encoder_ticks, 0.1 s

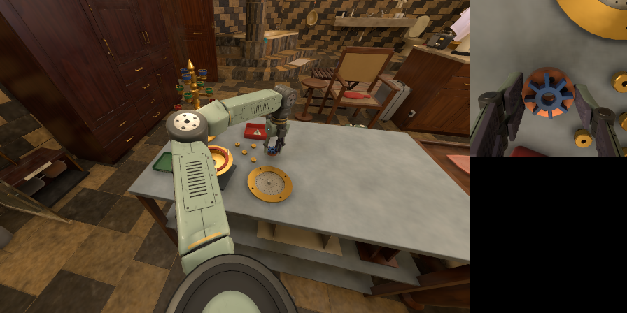R joints -21 103 92 82 76 89 -76, 771 -205 49, 0 0 -100, -26 97 0, 52. Torso joints 591. Base. Head -3 44. Camera 238 -5 525, 72 -4 -69, -5 -100 0
1807,3224,3100,2986,2918,3064,1184,52,591,0,0,2048,2012,2547

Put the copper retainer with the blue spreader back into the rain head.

1777,3261,3067,2995,2885,3099,1196,43,591,0,0,2048,2012,2547
